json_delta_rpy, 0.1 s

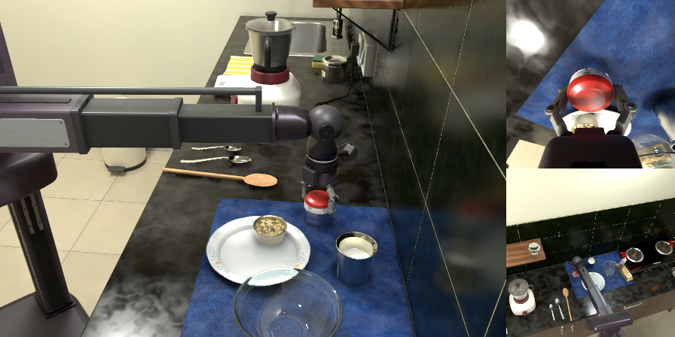R 562 621 895, 0 1 -100, 100 5 0, 61. Camera 1145 -29 1523, -66 53 -53, 63 78 0

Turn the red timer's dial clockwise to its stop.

{"arm": {"position": {"x": 0.8, "y": 0.4, "z": -0.7}, "rotation": {"roll": 0.0, "pitch": 0.0, "yaw": -1.0}, "grip": 0.71}}
